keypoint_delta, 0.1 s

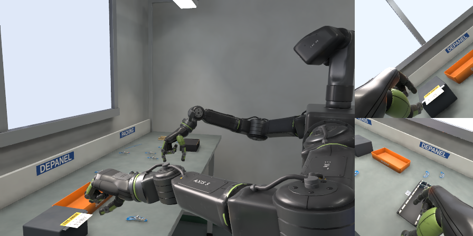R -12 333 1137, 4 92 -38, -100 7 6, 41, tips 15 9 125, 15 85 126, 6 44 75, -10 40 66, -21 39 60. L -187 301 635, -56 79 25, 72 62 -32, 11, tips 15 -28 124, 15 -65 125, 6 -44 74, -10 -40 66, -22 -39 59. Base. Camera 444, 0 14 99, 100 -1 0

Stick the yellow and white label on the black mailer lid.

R500500500505500500496500501t500500500i500500500m500500500r500500500l500500499 L502510499484490505492493501t500500500i499500500m500500500r500500501l500500501 B500500500
